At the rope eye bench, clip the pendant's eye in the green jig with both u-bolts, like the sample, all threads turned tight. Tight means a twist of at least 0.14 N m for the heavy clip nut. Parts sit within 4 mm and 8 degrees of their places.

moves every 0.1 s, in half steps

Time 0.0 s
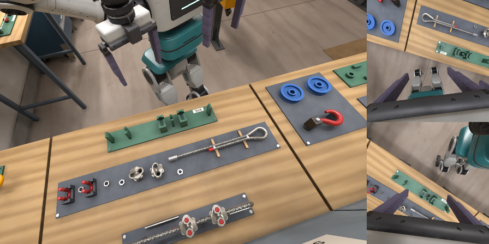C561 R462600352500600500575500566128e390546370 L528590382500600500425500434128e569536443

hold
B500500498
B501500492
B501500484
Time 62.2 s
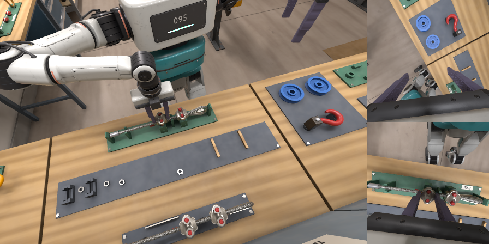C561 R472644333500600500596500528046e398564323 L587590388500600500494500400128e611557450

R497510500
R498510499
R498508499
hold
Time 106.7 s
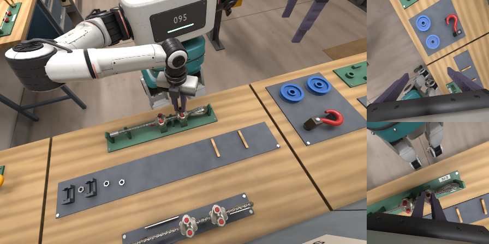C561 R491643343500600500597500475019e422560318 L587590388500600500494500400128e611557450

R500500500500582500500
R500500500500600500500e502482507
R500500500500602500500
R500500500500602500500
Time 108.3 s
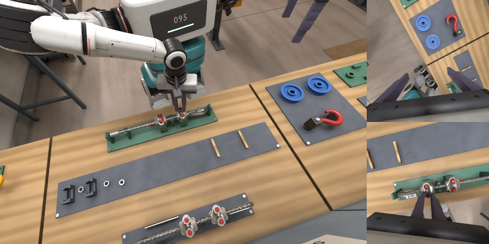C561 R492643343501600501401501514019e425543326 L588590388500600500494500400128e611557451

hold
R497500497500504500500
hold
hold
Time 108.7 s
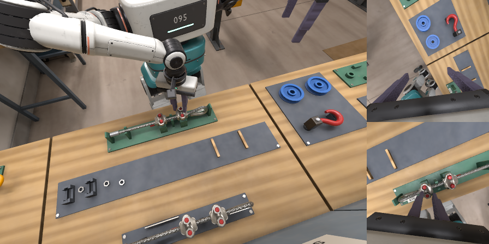C561 R491643343501600501403501524029e425542326 L587590388500600500494500400128e611557450

hold
hold
hold
R494472492500492500500
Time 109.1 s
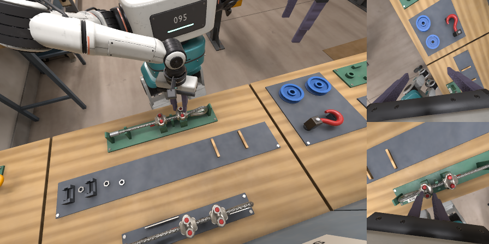C561 R491643343501600500403501524029e425542326 L587590388500600500494500400128e611557450

R481450479500480500500
R455464445500450500500
R431490412500422500500
R419504398500412500500e397576491
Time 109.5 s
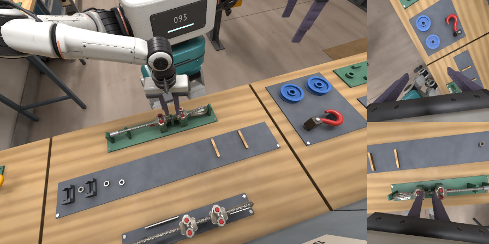C561 R484635334501600500400501496029e409547326 L588590388499600500494500400128e611557451

R420504400499410502500e406598490
R422502401499412502500e422604496
R422504401499414502500e434576509
R420504402499414502500
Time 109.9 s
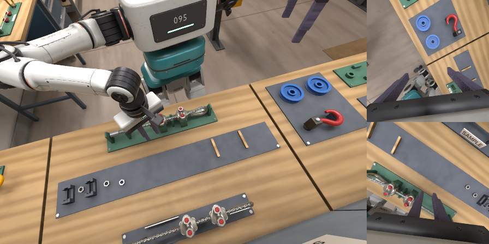C561 R464636309501600501430502429029e391567326 L587590388499600500494500400128e611557451

R425502404497414500500
R425502404497414500500
R425502404499414502500
R429506407499418502500
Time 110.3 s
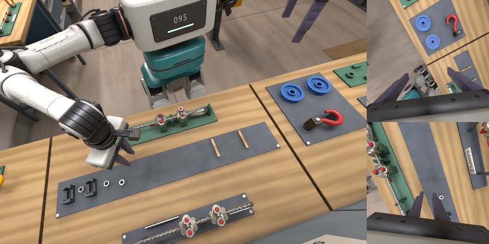C561 R449636291500600501480501402029e384572329 L587590388500600500494500400128e611557451

R439514418497428500500
R454528440497448500500e501506498
R479542469497472500500
R496542489
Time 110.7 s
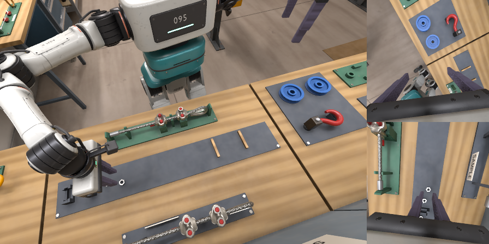C561 R436642275500600501527501404029e384575329 L587590388500600500494500400128e611557450

R500532497499498502500
R500520500
R502514501
R503508500
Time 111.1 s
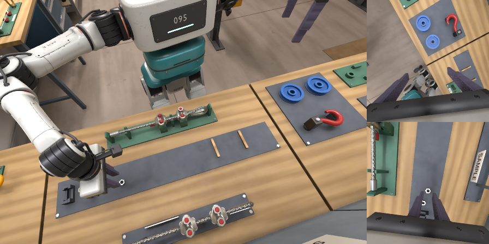C561 R436648275500600501528501404029e384576329 L587590388500600500494500400128e611557450

R501504498
hold
hold
R500510500500476500500
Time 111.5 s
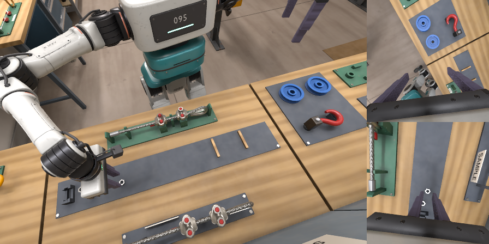C561 R436648275500600500528501404029e384576329 L587590388500600500494500400128e611557450

R500522500500452500500
R500526500500444500500
R500526500498446499500
R500530500500458500500
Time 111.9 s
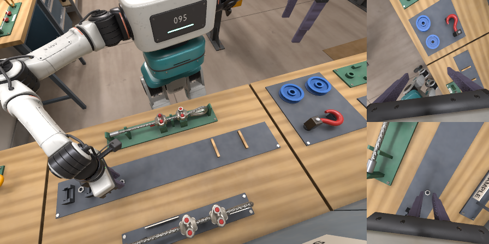C561 R436654275500600500563500422029e384578328 L587590388500600500494500400128e611557450

R500534500500472500500
R500530500500486500500
R500522500500496500500
R500512500
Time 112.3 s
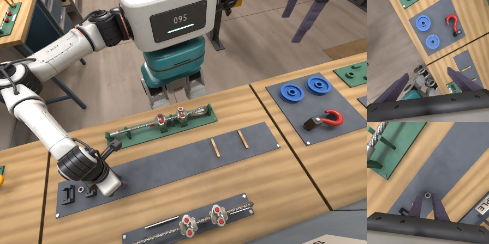C561 R436660275500600500573500431029e385581328 L587590388500600500494500400128e611557450

R500504500500500500472
hold
R500500500
hold
hold
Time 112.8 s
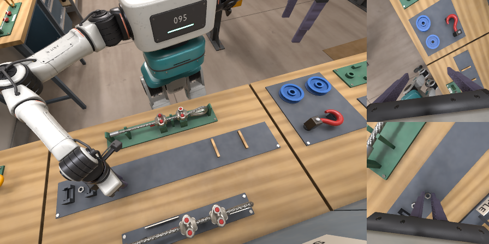C561 R436661275500600500573500432021e385581328 L587590388500600500494500400128e611557450

hold
hold
hold
R500468500e497486503
R500432500e495476506
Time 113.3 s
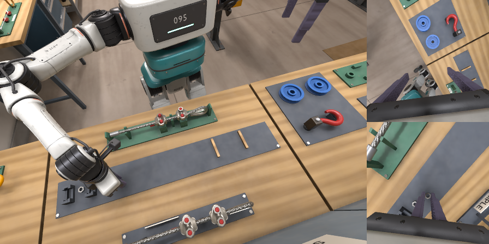C561 R436656275500600500573500431019e385580328 L587590388500600500494500400128e611557450

R500400500e498466506
R503384505500498500500
R523392522500482500500
R546416548502464501500
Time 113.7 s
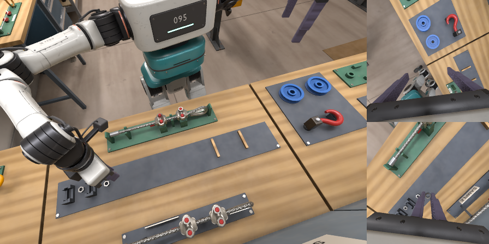C561 R440633278500600499579499439019e384573329 L587590388500600500494500400128e611557450

R569452570502448501500
R586484587502436501500
R592500595502430501500e530486484
R592504595501428498500e537482482
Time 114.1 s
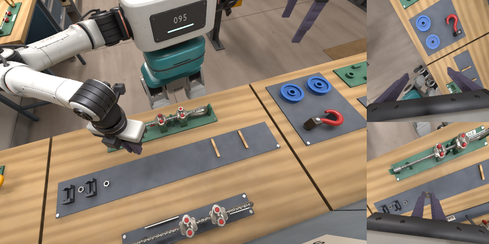C561 R459629298499600499599501484019e389569327 L587590388500600500494500400128e611557450

R593502594501428498500e549484476
R593502594503428500500e560484473
R593502594503430500500e569486472
R589500593501432498500e576484476
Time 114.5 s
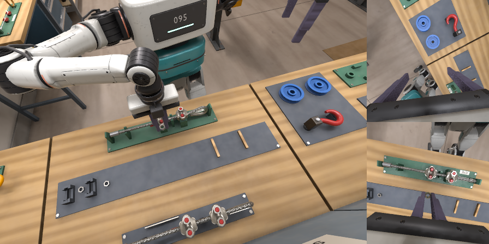C561 R479629318499600499593501538019e403565321 L587590388500600500494500400128e611557450

R580500582501438498500e578488480
R568500569501448498500e573490486
R554502554503460500500e559494490
R541504541501470498500e545496494
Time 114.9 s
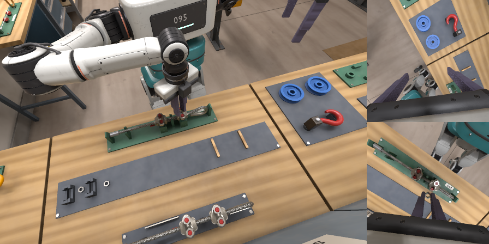C561 R493629333499600499572501569019e419562318 L588590388500600500494500400128e611557450

R523512522501482498500
R506518508
R500516500
R501512498
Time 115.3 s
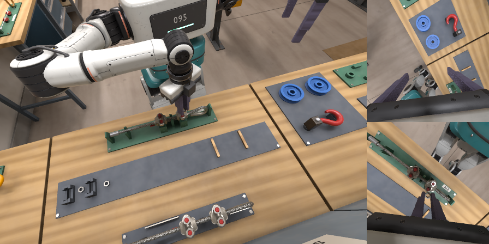C561 R495632334500600500569500573019e422563317 L587590388500600500494500400128e611557451

hold
R500502500
hold
hold
R493516505
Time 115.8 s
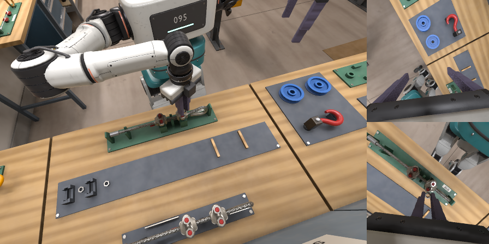C561 R495633335500600500569500572019e422564317 L587590388500600500494500400128e611557451

R487532510
R491532508
R497524503
R499514502
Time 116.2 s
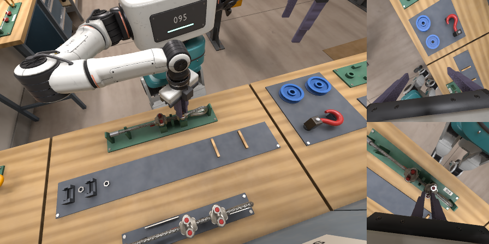C561 R493639336500600500569500572019e421567316 L587590388500600500494500400128e611557451

hold
hold
hold
R501504498
R501506498
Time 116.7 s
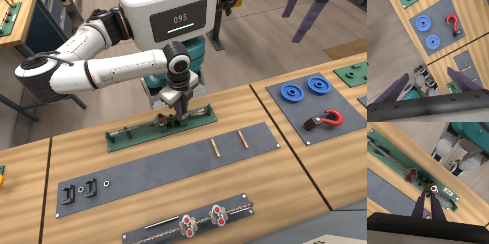C561 R493640336500600500569500572019e421567316 L587590388500600500494500400128e611557451

R500508500
R500508500
hold
R500500500
hold
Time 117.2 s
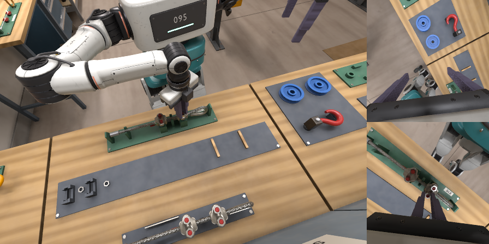C561 R493641336500600500569500572019e421568316 L587590388500600500494500400128e611557451

hold
hold
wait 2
R499500502501546498500
R499502502501592498500
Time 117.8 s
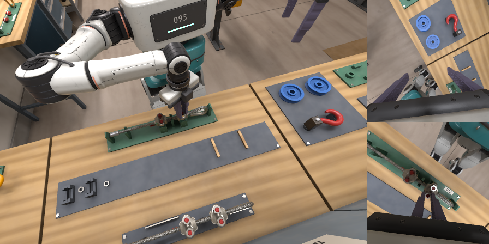C561 R493641336500600500579500562019e421568316 L587590388500600500494500400128e611557451

R499502502501606498500e499486504
R500502500501608498500
R500502500502610501500
R500502500502610501500
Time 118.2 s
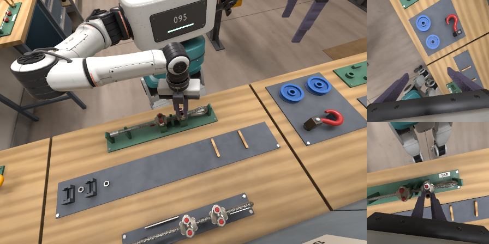C561 R493641336500600500599500484019e421565316 L587590388500600500494500400128e611557451

R499502502500608500500e499482504
R499502502498608499500
R499502502500610500500
R500502500501610498500
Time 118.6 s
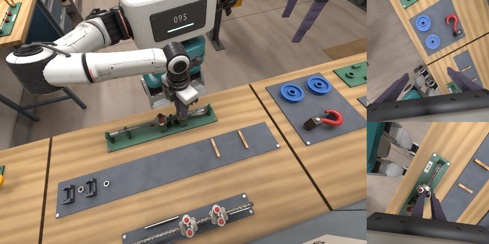C561 R493641336500600499554499416019e421562317 L587590388500600500494500400128e611556451

R500502500500608500500e500480506
R499502502500608500500
R499502502500610500500
R499502502500610500500e505480507
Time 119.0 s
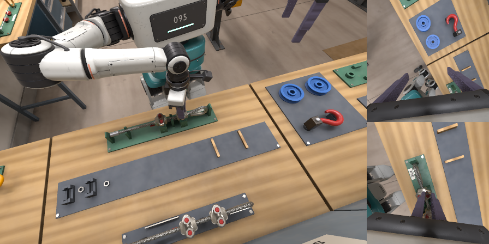C561 R493641336500600499474499404019e422558319 L588590388500600500494500400128e611556451

R500502500502608501500
R502502501502608501500
R500502503500610500500
R500502503500610500500e504476511
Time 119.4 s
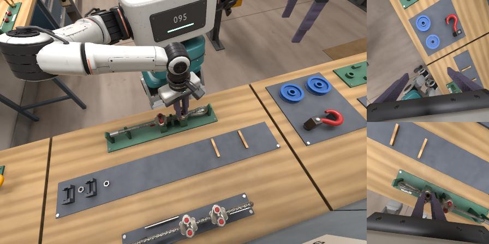C561 R493641336500600500416500446019e423554320 L587590388500600500494500400128e611556451

R500502503500608500500
R500502500500602500500
R500502500502564501500
hold
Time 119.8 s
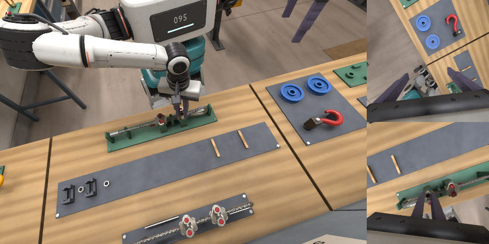C561 R493641336500600500402500522019e424550322 L587590388500600500494500400128e611557450

R499500502500502500500
hold
hold
R500502500502500501510
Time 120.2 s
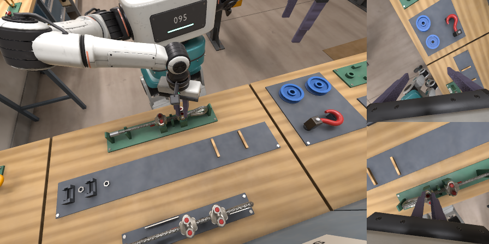C561 R493641336500600500403500523019e423550322 L587590388500600500494500400128e611557450

hold
hold
hold
hold
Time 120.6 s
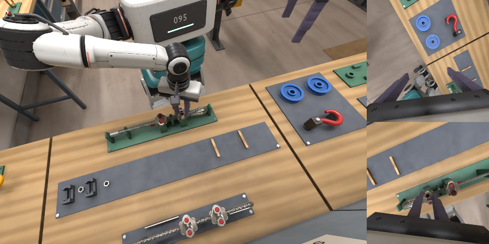C561 R493641336499600500403499523029e424550322 L587590388500600500494500400128e611557450

hold
R500498500500492500500
R500498500500452500500
R501498498500412500500e494514492
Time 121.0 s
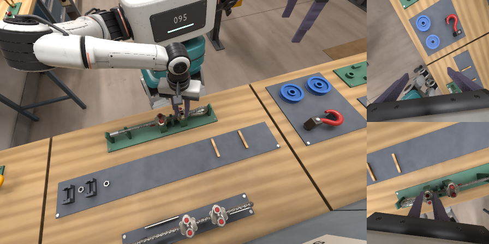C561 R493641336499600500400499508029e423551322 L587590388500600500494500400128e611557450

R501498498500396500500
R500500500500392500500
R500500500500390500500e494518492
R500500500500390500500
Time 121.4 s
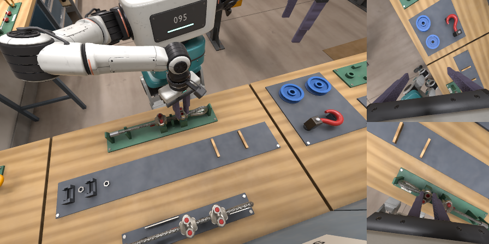C561 R493641336500600500426499432029e423555320 L587590388500600500494500400128e611557451

R500500500500392500500
R500500500501392498500
R500500500500390500500e497514495
R500500500500390500500
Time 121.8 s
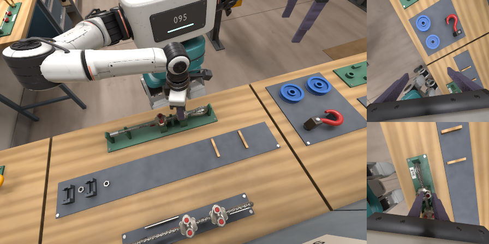C561 R493641336500600500501500400029e422559318 L587590388500600500494500400128e611556451

R502500501500392500500
R500502500500392500500e498516496
R500500500500390500500
R500500500500390500500
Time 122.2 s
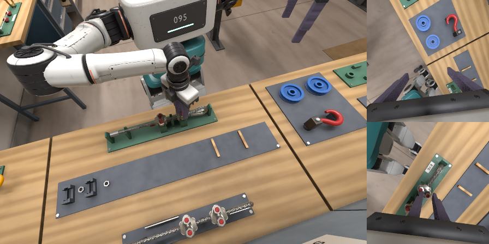C561 R493641336500600500575499434029e421563317 L587590388500600500494500400128e611557451

R500500500500392500500e500512497
R500500500500392500500
R500500500500390500500
R500502500500390500500
